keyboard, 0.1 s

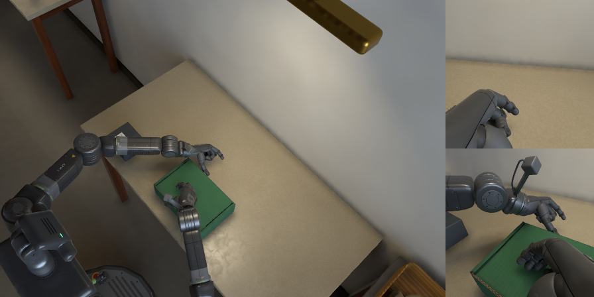R -110 1457 626, -56 78 28, 49 3 87, 70, tips 15 4 124, 21 89 126, 4 90 125, -11 96 121, -27 90 109. L 49 1505 790, 56 71 -44, -61 0 -79, 56, tips 15 2 124, 15 -95 125, 6 -44 74, -10 -40 66, -21 -39 60. Base. Camera 1568, 5 86 50, 100 -6 0

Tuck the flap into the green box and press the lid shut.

R> r5 s1 x5 thumb 0 5 0 index 0 -3 0 middle 0 -5 0 ring 0 1 0 little -1 -5 0 L> d1 r4 w2 x5 thumb 0 -7 1 index 1 3 0
